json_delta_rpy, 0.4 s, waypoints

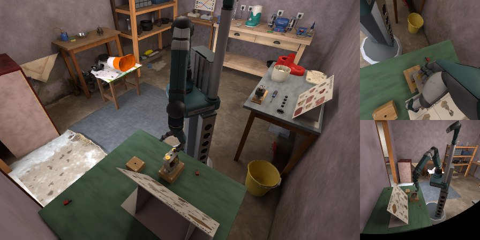R 294 360 195, 51 -32 -80, -67 44 -60, 75, tips 15 2 124, 26 97 124, 6 86 125. Base. Camera 508 912 883, -33 -67 -67, -91 42 2

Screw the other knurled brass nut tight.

{"arm": {"position": {"x": 4.1, "y": -1.6, "z": -4.9}, "rotation": {"roll": -0.4, "pitch": 0.3, "yaw": -1.1}, "grip": 0.85, "thumb": {"thumb_x": 0.1, "thumb_y": 0.1, "thumb_z": 0.0}, "index": {"index_x": -4.9, "index_y": -18.0, "index_z": 1.5}, "middle": {"middle_x": 1.0, "middle_y": 31.4, "middle_z": -2.0}}, "base": {"forward": 0.1, "left": 0.0, "turn_left": 0.0}}
